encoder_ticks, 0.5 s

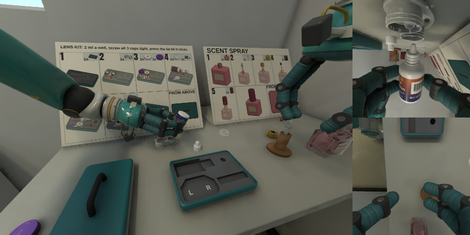R joints 102 100 -87 142 96 -75 60, 313 -289 131, -1 0 -100, 100 6 -1, 32, tips 0 -25 145, 12 24 147, -12 24 147. L joints 108 35 -127 83 -127 -46 121, 467 -95 66, -13 -95 -27, 99 -14 0, 26, tips 0 22 145, 12 -21 146, -12 -21 147. Torso joints 445. Base. Head -14 26. Camera 194 -23 216, 87 -22 -44, -25 -97 0
3212,3184,1058,3661,3146,1194,2729,32,0,-25,145,12,24,147,-12,24,147,3271,2441,600,2990,604,1525,3429,26,0,22,145,12,-21,146,-12,-21,147,445,0,0,2048,1886,2342

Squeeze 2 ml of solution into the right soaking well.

3212,3184,1058,3661,3146,1194,2729,32,0,-26,146,12,24,147,-12,24,147,3272,2442,600,2990,604,1525,3429,11,0,9,140,12,-10,143,-12,-12,144,445,0,0,2048,1886,2340
